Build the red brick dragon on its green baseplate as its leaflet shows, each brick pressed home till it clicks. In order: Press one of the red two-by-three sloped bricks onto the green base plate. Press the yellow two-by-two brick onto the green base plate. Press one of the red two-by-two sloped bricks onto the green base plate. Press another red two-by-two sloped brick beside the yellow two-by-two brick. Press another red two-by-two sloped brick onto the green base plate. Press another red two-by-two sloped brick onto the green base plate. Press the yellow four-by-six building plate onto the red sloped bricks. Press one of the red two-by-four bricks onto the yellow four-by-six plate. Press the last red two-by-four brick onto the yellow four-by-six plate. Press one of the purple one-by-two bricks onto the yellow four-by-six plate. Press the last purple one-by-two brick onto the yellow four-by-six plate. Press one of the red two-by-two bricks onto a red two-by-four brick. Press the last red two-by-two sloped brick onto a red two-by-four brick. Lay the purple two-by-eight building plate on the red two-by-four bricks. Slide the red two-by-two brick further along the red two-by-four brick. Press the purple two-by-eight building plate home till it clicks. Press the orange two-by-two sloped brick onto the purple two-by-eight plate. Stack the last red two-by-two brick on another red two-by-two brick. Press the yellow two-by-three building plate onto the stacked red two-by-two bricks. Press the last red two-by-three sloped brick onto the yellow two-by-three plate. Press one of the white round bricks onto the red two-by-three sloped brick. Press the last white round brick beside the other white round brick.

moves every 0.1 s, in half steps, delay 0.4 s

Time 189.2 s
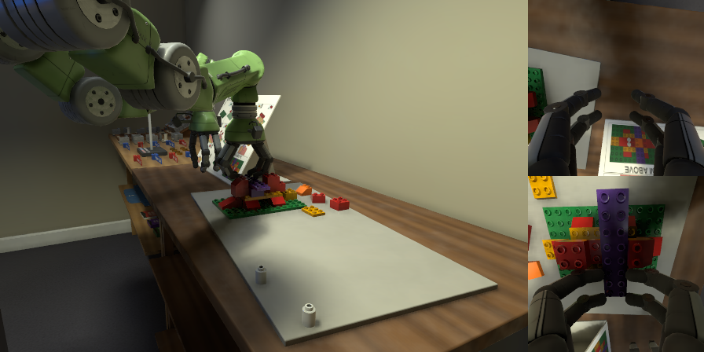C513 R488550459500600500409500458026t519478630i518520630m482520630r482479630e460493387 L458548492500600500449500586042t518529646i518471647m482471647r482529647e409503435

R498518494
hold
hold
R498508494t499512495i501480490m501480488r501523485
R498504494
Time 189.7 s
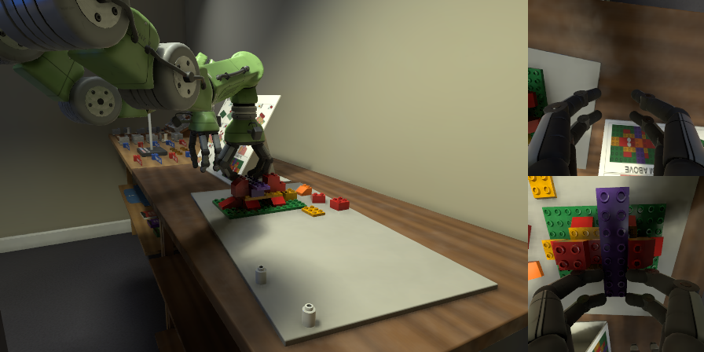C513 R488551459501600500409500458026t519478630i518520629m482520630r482479630e460493387 L458548492500600500448500586042t518529646i518471647m482471647r482529647e409503435

R499502496
hold
R499500496
hold
hold
Rt500509496i501485493m501484491r501517490
